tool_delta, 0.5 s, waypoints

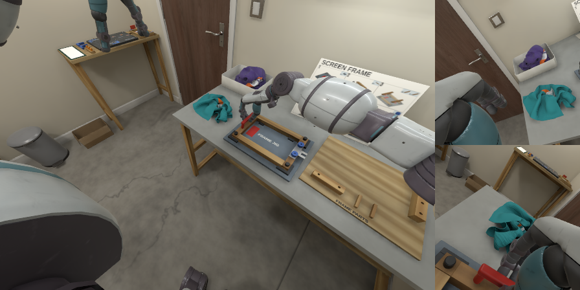R 153 515 584, -1 100 3, -76 -3 65, 10, tips 21 42 153, 33 73 155, 9 73 155. L -270 155 527, 0 100 0, -46 0 -89, 119, tips 21 13 152, 30 -130 154, 6 -130 154. Base. Camera 601, 0 78 62, 100 0 0

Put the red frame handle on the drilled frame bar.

R500500504500500500501t500499500i500501500m500501500 L500500500 B500500500
